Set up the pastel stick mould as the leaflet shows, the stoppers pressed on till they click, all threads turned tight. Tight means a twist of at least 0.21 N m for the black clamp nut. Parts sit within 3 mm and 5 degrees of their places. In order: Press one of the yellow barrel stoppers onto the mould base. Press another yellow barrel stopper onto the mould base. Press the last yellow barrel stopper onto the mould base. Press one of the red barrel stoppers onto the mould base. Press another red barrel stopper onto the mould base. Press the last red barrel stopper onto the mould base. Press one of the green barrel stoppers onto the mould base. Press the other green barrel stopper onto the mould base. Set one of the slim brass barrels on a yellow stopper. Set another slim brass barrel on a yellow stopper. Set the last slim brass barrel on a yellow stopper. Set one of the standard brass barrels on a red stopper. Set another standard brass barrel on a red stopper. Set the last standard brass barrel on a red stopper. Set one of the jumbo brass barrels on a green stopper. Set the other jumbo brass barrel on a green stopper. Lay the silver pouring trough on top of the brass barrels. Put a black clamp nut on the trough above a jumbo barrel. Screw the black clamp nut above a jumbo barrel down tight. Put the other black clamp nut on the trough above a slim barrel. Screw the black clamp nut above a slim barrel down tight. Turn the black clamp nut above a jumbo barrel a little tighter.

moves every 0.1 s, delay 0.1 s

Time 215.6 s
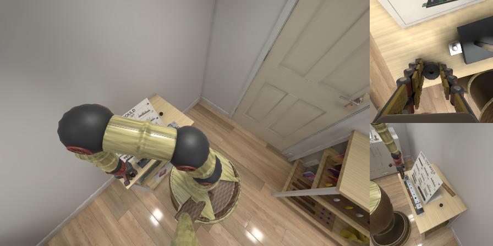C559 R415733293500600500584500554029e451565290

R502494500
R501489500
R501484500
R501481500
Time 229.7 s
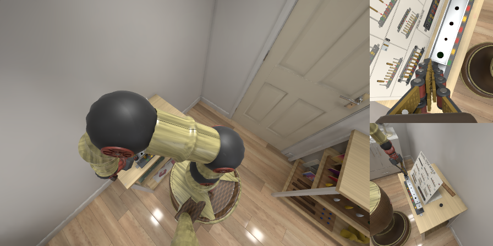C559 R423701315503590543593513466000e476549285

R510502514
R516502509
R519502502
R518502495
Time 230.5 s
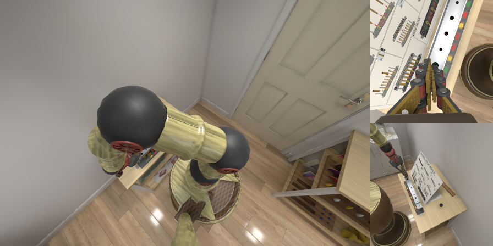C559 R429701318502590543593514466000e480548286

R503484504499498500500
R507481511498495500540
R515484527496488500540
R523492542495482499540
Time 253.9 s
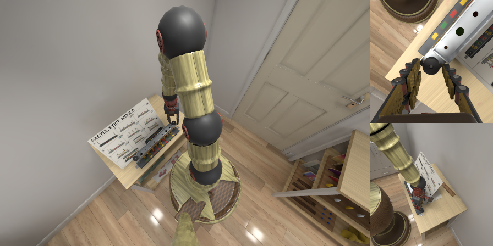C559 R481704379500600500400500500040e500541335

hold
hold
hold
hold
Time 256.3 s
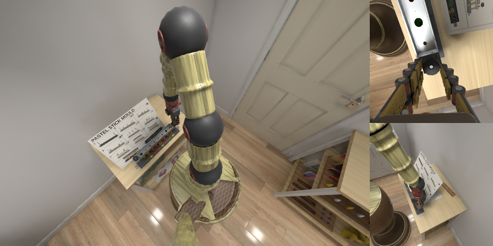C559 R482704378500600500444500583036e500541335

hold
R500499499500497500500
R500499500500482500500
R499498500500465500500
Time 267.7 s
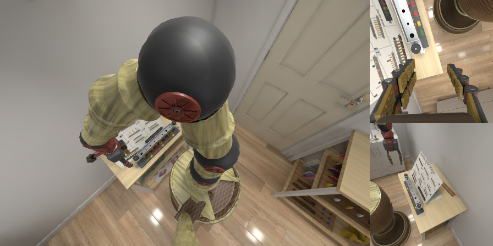C559 R428668301500600500556500417060e502527287

hold
hold
hold
hold
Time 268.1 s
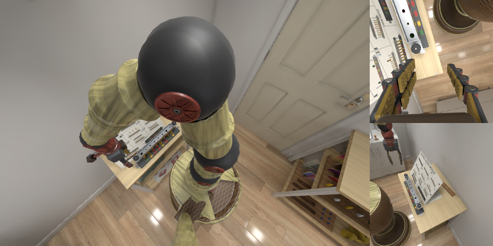C559 R428668301500600500556500417060e502527287

done
